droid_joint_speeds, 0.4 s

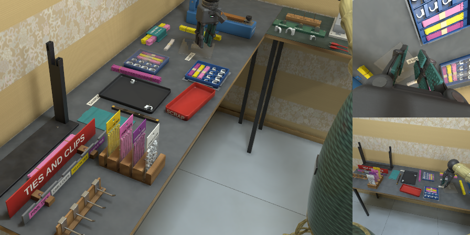R joints 146 66 35 101 -72 -83 68, 685 -533 88, 4 0 -100, 70 71 3, 27. Torso joints 433. Base. Camera 343 949 841, 22 -77 -60, -94 -33 8

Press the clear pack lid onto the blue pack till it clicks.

[-0.23, -0.05, 0.10, -0.42, 0.05, -0.05, -1.67, 0.76, -0.001, 0.000, 0.000, 0.000]
